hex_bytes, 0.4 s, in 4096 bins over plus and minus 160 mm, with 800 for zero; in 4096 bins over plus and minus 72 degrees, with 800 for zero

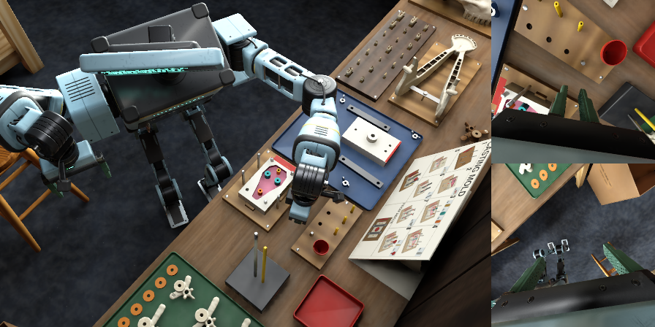R -412 922 510, 0 100 0, -89 0 -45, 110. L 136 1105 501, -1 100 1, -33 1 -94, 22. Base. Camera 1201, -1 85 52, 100 1 0

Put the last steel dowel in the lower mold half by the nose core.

8008008008008008000009F087C92D7FE80786ACDA800800800
